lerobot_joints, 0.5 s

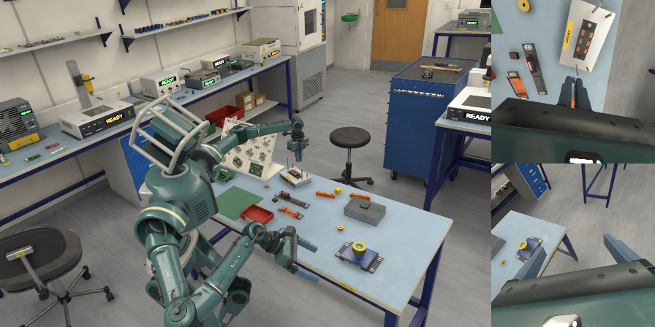R joints 69 58 -61 125 41 -76 -121, 536 -221 1072, 82 6 -57, 8 -100 0, 110. L joints 70 78 -65 64 84 -93 -62, 417 625 948, 1 -1 -100, 72 69 0, 7. Torso joints 388. Base. Camera 587 -996 1883, -24 83 -50, 97 21 -12
{"right_j1.pos": 69.5, "right_j2.pos": 58.4, "right_j3.pos": -60.5, "right_j4.pos": 125.1, "right_j5.pos": 41.2, "right_j6.pos": -75.5, "right_j7.pos": -121.5, "right_grip.pos": 100, "left_j1.pos": 69.8, "left_j2.pos": 77.8, "left_j3.pos": -64.7, "left_j4.pos": 63.6, "left_j5.pos": 84.2, "left_j6.pos": -92.6, "left_j7.pos": -61.6, "left_grip.pos": 6, "t1.pos": 387.8, "forward.pos": 0.0, "left.pos": 0.0, "turn_left.pos": 0.0}

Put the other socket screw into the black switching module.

{"right_j1.pos": 69.5, "right_j2.pos": 58.4, "right_j3.pos": -60.5, "right_j4.pos": 125.1, "right_j5.pos": 41.2, "right_j6.pos": -75.5, "right_j7.pos": -121.5, "right_grip.pos": 100, "left_j1.pos": 63.0, "left_j2.pos": 74.1, "left_j3.pos": -71.9, "left_j4.pos": 53.1, "left_j5.pos": 89.6, "left_j6.pos": -78.9, "left_j7.pos": -71.0, "left_grip.pos": 5, "t1.pos": 387.8, "forward.pos": 0.0, "left.pos": 0.1, "turn_left.pos": 0.0}
